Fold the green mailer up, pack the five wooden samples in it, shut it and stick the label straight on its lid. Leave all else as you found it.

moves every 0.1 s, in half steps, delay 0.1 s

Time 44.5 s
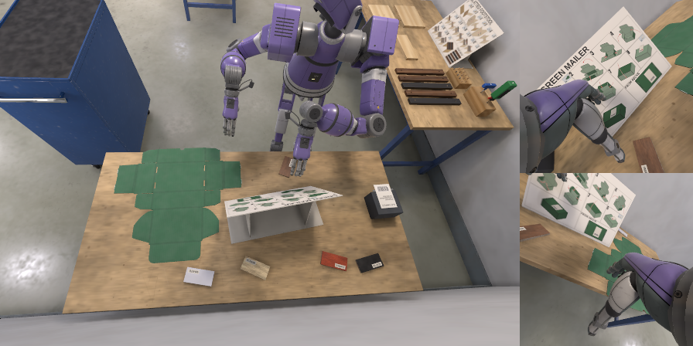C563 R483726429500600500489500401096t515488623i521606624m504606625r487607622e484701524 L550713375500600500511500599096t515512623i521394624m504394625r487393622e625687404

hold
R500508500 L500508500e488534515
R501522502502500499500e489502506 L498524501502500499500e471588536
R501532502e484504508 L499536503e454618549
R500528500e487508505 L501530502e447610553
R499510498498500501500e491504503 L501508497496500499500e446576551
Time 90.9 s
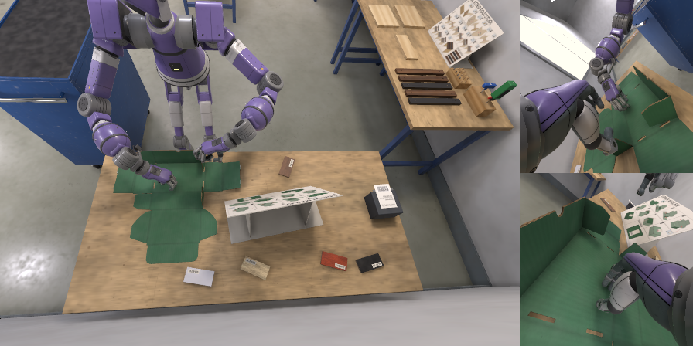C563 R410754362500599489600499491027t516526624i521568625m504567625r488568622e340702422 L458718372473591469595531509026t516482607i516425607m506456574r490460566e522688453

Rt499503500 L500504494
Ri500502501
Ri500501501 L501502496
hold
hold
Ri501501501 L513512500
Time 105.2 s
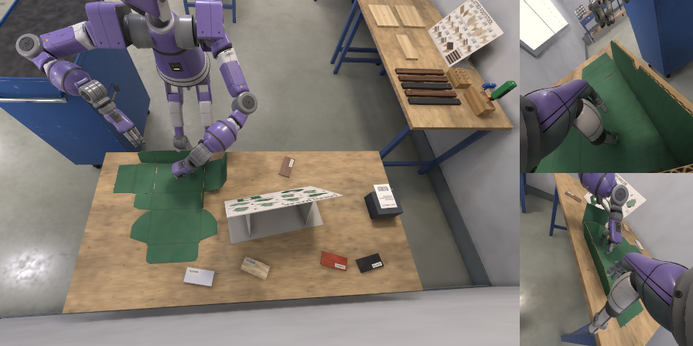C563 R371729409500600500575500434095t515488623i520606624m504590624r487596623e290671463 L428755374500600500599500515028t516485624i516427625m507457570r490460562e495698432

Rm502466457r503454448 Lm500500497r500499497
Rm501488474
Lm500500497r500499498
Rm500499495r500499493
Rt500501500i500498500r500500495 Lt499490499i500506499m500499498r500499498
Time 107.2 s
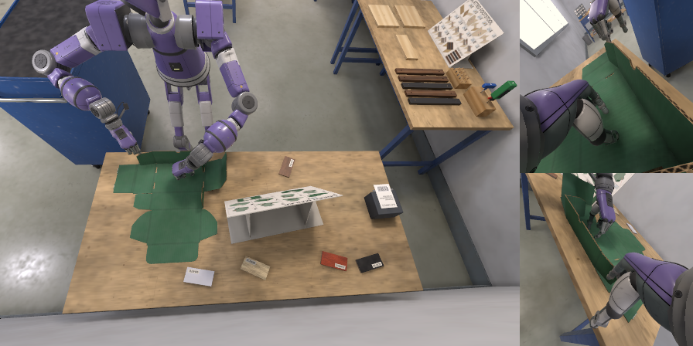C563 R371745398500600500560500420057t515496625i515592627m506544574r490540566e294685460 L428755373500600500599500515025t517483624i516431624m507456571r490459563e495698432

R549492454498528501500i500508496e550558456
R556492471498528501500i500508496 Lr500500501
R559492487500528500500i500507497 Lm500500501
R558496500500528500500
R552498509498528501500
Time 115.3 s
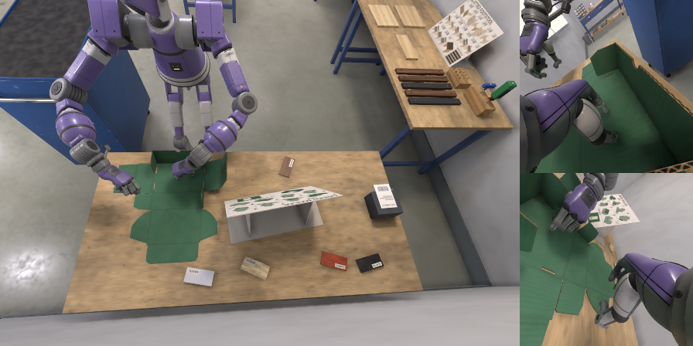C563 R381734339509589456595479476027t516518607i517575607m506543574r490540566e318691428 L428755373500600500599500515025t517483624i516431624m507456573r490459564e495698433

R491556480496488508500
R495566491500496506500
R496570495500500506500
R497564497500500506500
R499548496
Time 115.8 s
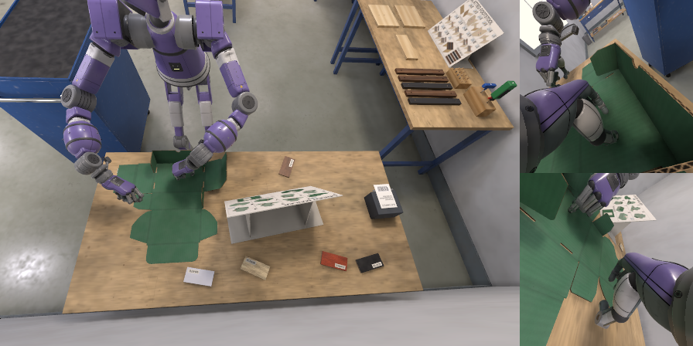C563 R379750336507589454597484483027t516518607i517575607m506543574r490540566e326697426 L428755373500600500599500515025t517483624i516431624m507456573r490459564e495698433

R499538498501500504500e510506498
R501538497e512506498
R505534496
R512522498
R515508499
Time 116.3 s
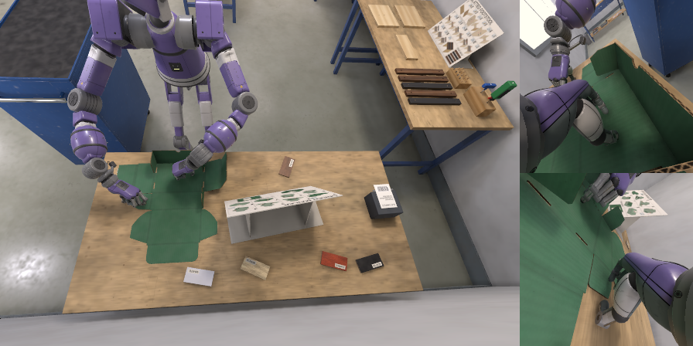C563 R380759336505589455598486483026t515518606i517575607m506543574r490540566e330700426 L428755373500600500599500515025t517483624i516431624m507456573r490459564e495698432

R519508500
R517508500
R511506500t502500500
hold
Rt503500500
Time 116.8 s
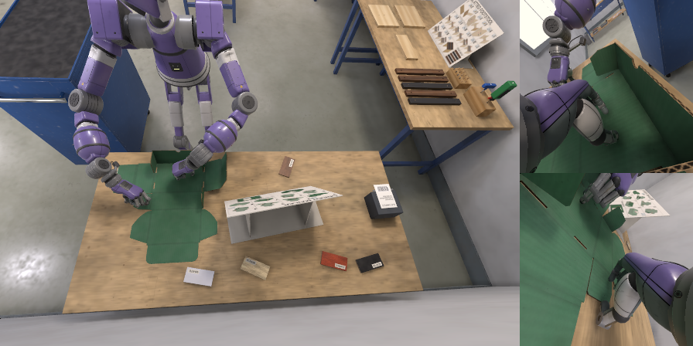C563 R383759336504589454598487483027t515518606i517575607m506543574r490540566e331700425 L428755373500600500599500515025t517483624i516431624m507456573r490459564e495698432

hold
R506508498t504500500
R510508498
R513508500
R511508500501500497500t504501500
R511508500
hold
Rt504502499
R509508501500500494500t505503499
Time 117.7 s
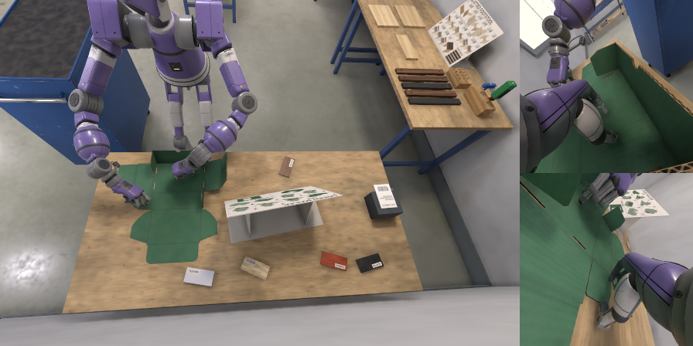C563 R383758336504589454598487483028t515516607i517575607m506543574r490540566e331700425 L428755373500600500599500515025t517483624i516431624m507456573r490459564e495698432

R507504502499500479500
R504500501497500467500
R504498501495500463500t505504498
R505496502495500463500
R507494502495500463500
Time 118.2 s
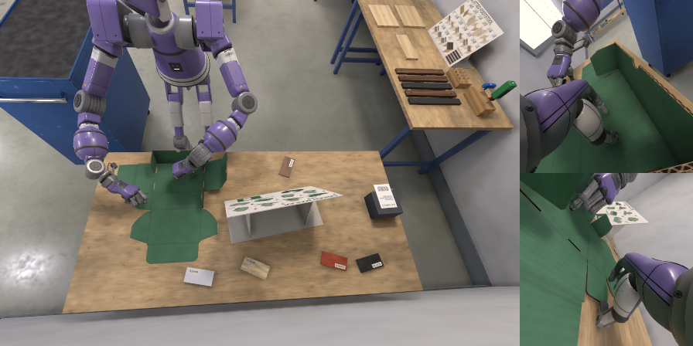C563 R382757336523584451593466484027t516517607i517575607m506543574r490540566e332704428 L428755373500600500599500515025t517484624i516431624m507456573r490459564e495698432

R504492501495500468500
R508494499496500478500
R511498500498500488500
R513496502501500496500t503501500
R517494500503498501500
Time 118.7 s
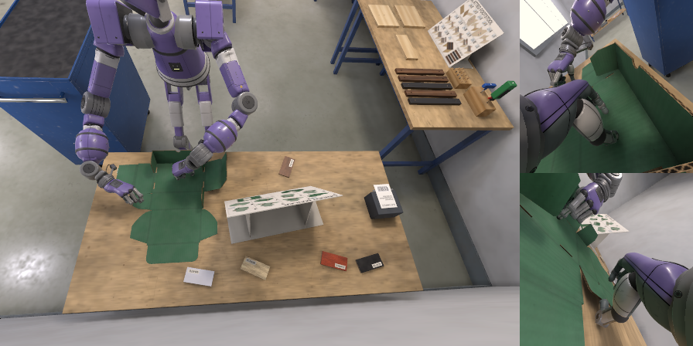C563 R382754336538577448584448485025t517519606i517575607m506543574r490540566e335709431 L428755373500600500599500515025t517484624i516431624m507456573r490459564e495698432

R517490500502498506500t503501500
R519486500503500508500
R521484499502500512500
R527482499504500518500t503501500e478476491
R534476500505500519500t502501500e477468485
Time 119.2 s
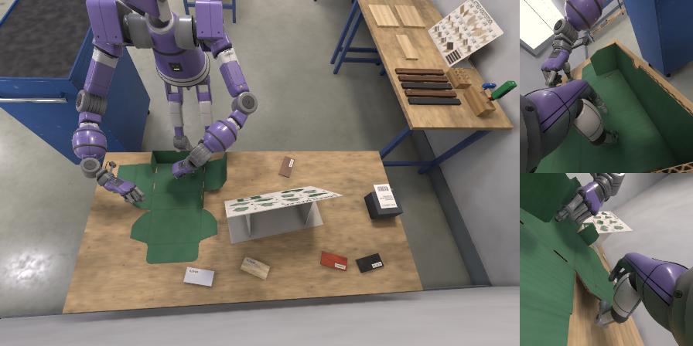C563 R384750336531581450589456484026t517518606i517575607m506543574r490540566e331706431 L428755373501600500599499515025t517484624i516431624m507456573r490459564e495698432

R541474502505498519500e482464481
R546478503506498521500e494464477
R547484502507498521500e505468473
R547492502512496515500e519474470
R547496502514494510500
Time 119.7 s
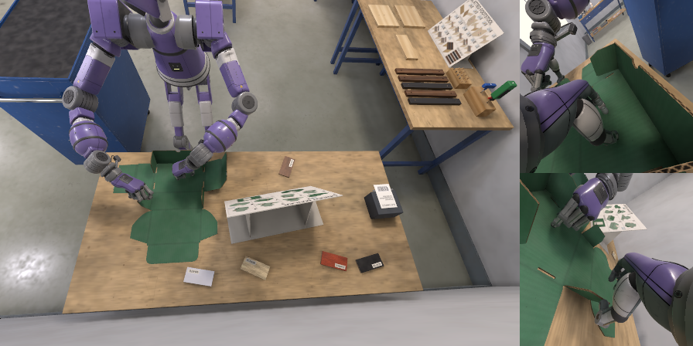C563 R393743337515588455596475484026t517518606i517575607m506543574r490540566e328697425 L428755373500600500599500515025t517483624i516431624m507456573r490459564e495698432

R540496500515494505500
R540504500515494501500t500501500
R540510500515494499500
R541512502514494497500t499500499
R540514500516492496500
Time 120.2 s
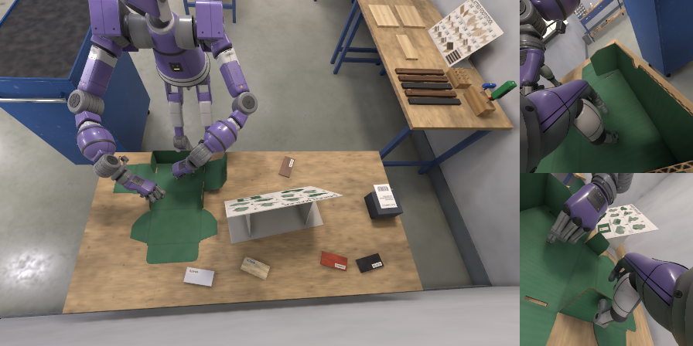C563 R405744339515593468597480487026t518519606i517575607m506543574r490540566e337694418 L428755373500600500599500515025t517483624i516431624m507456573r490459564e495698432

R540520500515492499500t499500500
R538526499513494500500t499500500
R536532500512496498500t499499500
R530534500t499499500
R525538499503498501500
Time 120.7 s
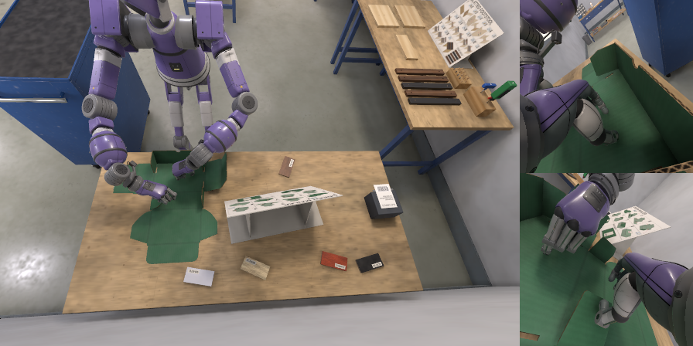C563 R415750340519596480597479490026t516518606i517575607m506543574r490540566e351694414 L428755373500600500599500515025t517483624i516431624m507456573r490459564e495698432

R516538498
R512530498
R505518496
hold
hold
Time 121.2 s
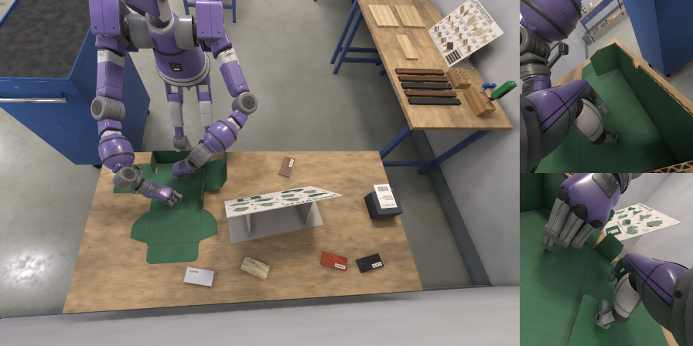C563 R418756340519596480597479490026t516518606i517575607m506543574r490540566e359695413 L428755373500600500599500515025t517483624i516431624m507456573r490459564e495698432

R485478495t500500501
R470452494500502500500
R466452493496504499500
R471470496494504500500e449492506
R464464494489506500500e439488509
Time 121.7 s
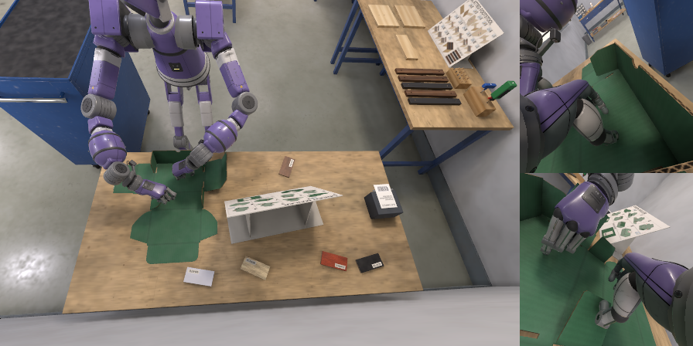C563 R413747340518596478597480489026t516518607i517575607m506543574r490540566e350694414 L428755373500600500599500515025t517483624i516431624m507456573r490459564e495698432

R450452492485506501500t500500499
R439456503485504501500
R433466514490502502500
R423480528496498499500
R421494539502492499500
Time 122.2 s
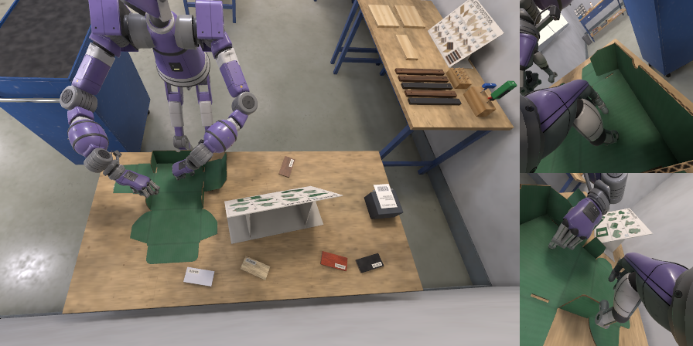C563 R398736341515593466597479488026t516518606i517575607m506543574r490540566e331691419 L428755373500600500599500515025t517483624i516431624m507456573r490459564e495698432

R415500546504490501500
R415502548506490500500e435488545
R416504550506490500500e440486545
R415506552506488500500e443486548
R414504550506488498500
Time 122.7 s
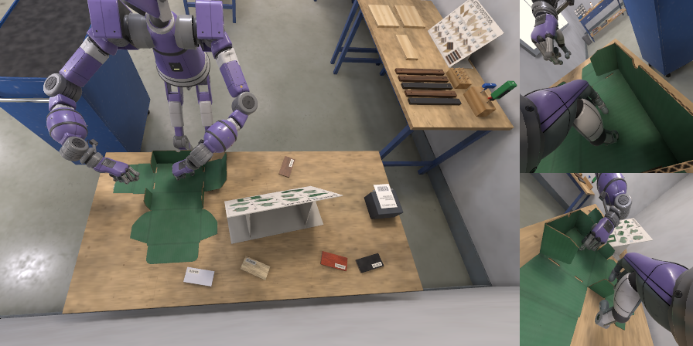C563 R375735355518594470598480495026t516518606i517575607m506543574r490540566e313689432 L428755373500600500599500515025t517483624i516431624m507456573r490459564e495698432

R417506547506490500500
R430516540506490500500
R441528532505492502500
R461546516504496505500
R481560505502498506500
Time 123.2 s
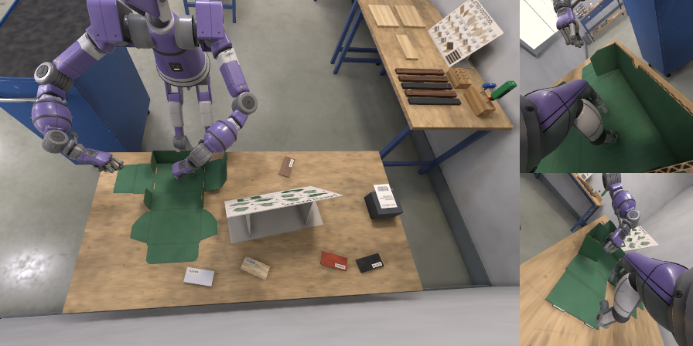C563 R356739367519595475598481503026t516518606i517575607m506543574r490540566e302686443 L428755373500600500599500515025t517483624i516431624m507456573r490459564e495698432

R489566500502500506500
R492564496500500506500
R494552496500500506500e511512494
R499538496
R501532496
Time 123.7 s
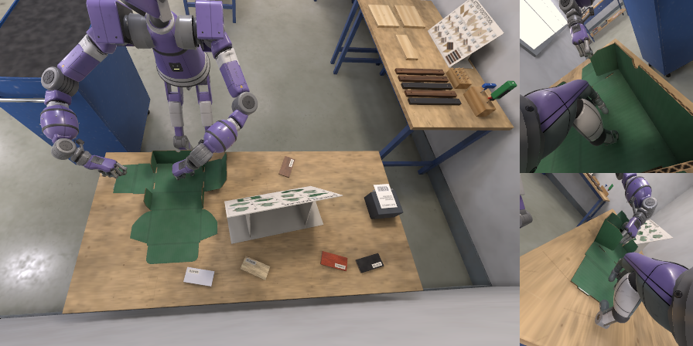C563 R353754368515596476599485503026t516518606i517575607m506543574r490540566e305691443 L428755373500600500599500515025t517483624i516431624m507456573r490459564e495698432

R504536499
R510526498
R514508497
R518508498
R519506500t501499501
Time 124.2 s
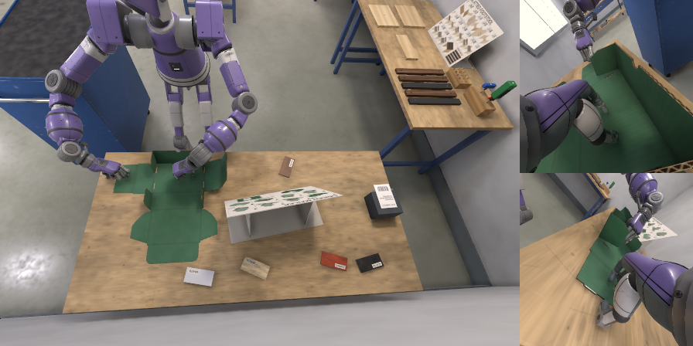C563 R355759368514596476599486503026t515518606i517575607m506543574r490540566e307694442 L428755373500600500599500515025t517483624i516431624m507456573r490459564e495698432

R513506500
hold
hold
R506504498501500485500t502501500
R506498498502500470500
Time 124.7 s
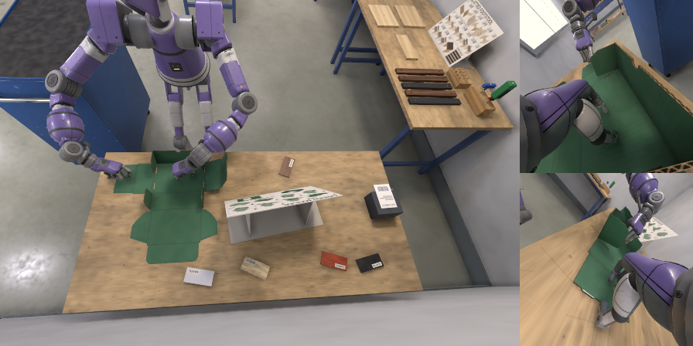C563 R357759368515596476599485503028t515517607i517575607m506543574r490540566e307694442 L428755373500600500599500515025t517483624i516431624m507456573r490459564e495698432

R504496499503498463500
R504496499502498463500
R504494499502500463500
R504492499503500467500t502502499
R506494498501500474500t502503498
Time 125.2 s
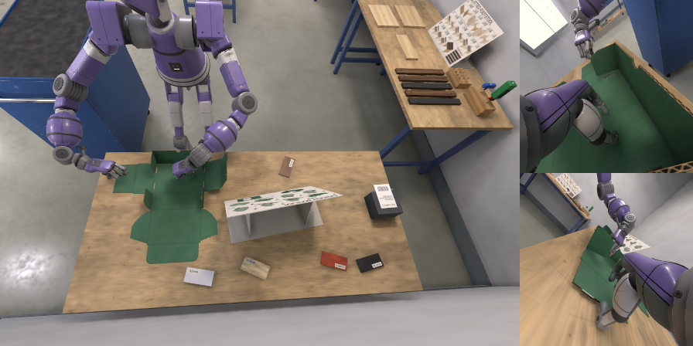C563 R356755368543587477590456503028t516516607i517575607m506543574r490540566e311699443 L428755373500600500599500515025t517483624i516431624m507456573r490459564e495698432

R510496498501500485500
R513496500
R517494500501498497500t502503499
R519488500501498504500e490488502
R521484499502500506500t502504499
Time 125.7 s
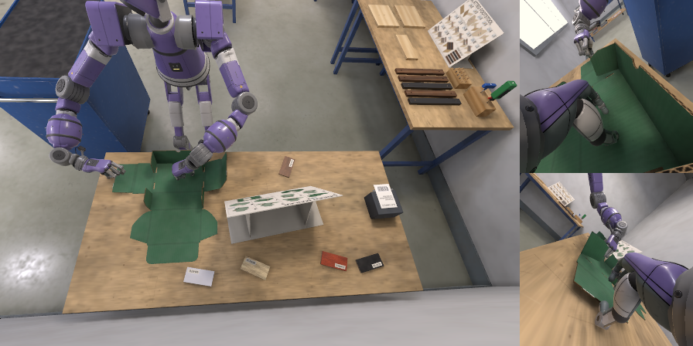C563 R356753368549584477586450503028t516517607i517575607m506543574r490540566e312701442 L428755373501600500599499515025t517484624i516432624m507456573r490459564e495698432

R525480499502500510500
R528480501501500515500
R534478500499500515500
R539478501499500515500
R541480502501498515500t502505498
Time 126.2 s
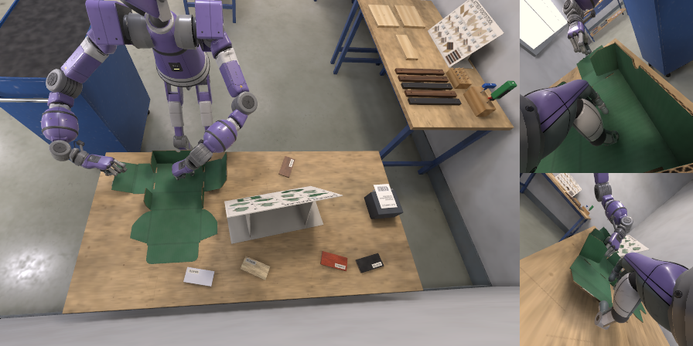C563 R359747368537590476593463502028t516517607i517575607m506543574r490540566e307695444 L428755373501600500599499515025t517484624i516431624m507456573r490459564e495698432

R544484503500498513500
R546488503500500513500
R539496503502500512500
R515498501502500512500t502499501
R487502498502500510500
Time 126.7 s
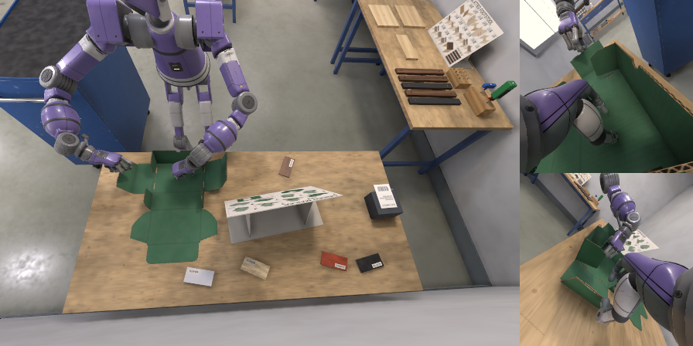C563 R367741369524594476597476503022t516522604i517575607m506543574r490540566e305690442 L428755373500600500599500515025t517483624i516431624m507456573r490459564e495698432

R460520495t502497501
R446538492t499497501
R455556493e505512502
R470558494
R483540495
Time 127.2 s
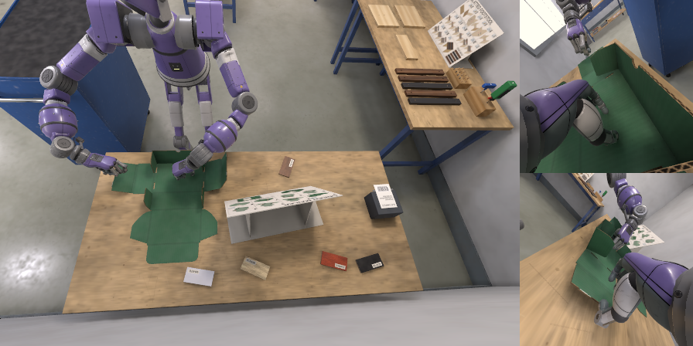C563 R356750368521595476598479503026t517518606i517575607m506543574r490540566e305690443 L428755373500600500599500515025t517483624i516431624m507456573r490459564e495698433

Rt499500500
hold
R501502497
R499504498
R494512496501498496500
R494520494499498492500
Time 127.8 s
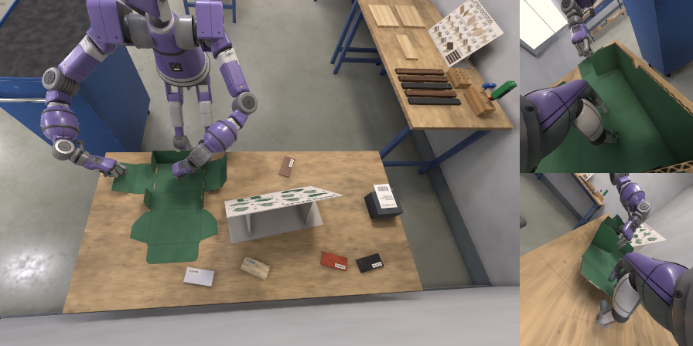C563 R355753368521595476598479503026t516518606i517575607m506543574r490540566e306692443 L428755373500600500599500515025t517483624i516431624m507456573r490459564e495698432

R505518496501500491500
R516510498501500491500
R525504499502500493500
R530496500501500496500
R530480500500500500500
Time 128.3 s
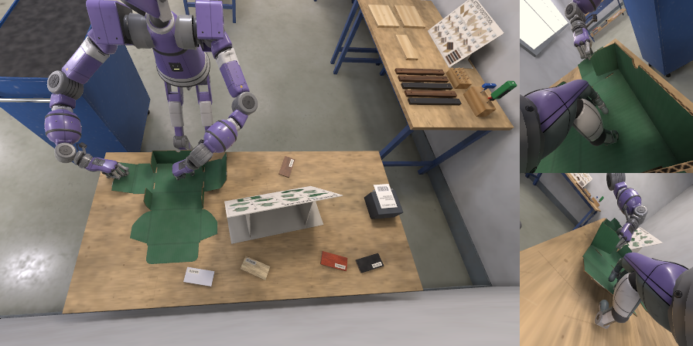C563 R357756368528593477596472504026t516518606i517575607m506543574r490540566e308695443 L428755373500600500599500515025t517483624i516431624m507456573r490459564e495698432

R527466499499500504500
R523456498501500508500
R523450498502500510500
R527446499502500510500e486466490
R534446500502498510500
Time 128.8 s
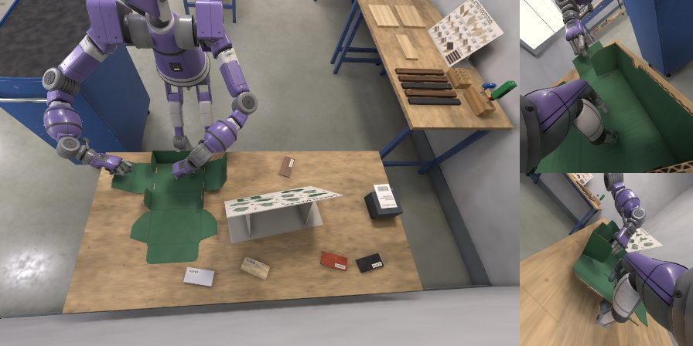C563 R364746369524594477597476503027t516518606i517575607m506543574r490540566e306691442 L428755373500600500599500515025t517483624i516431624m507456573r490459564e495698432

R538450499503498509500
R545452501506498511500
R551456501506500511500
R554462502506500511500
R554470502508500510500
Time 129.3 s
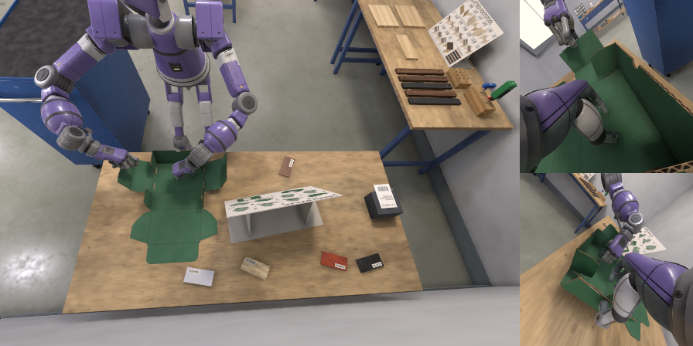C563 R375732370515597480599486504027t516518607i517575607m506543574r490540566e306685437 L428755373500600500599500515025t517483624i516431624m507456573r490459564e495698432

R553478500509498512500
R551484499507498512500
R544490499506500511500
R525496499
R508500497501500502500
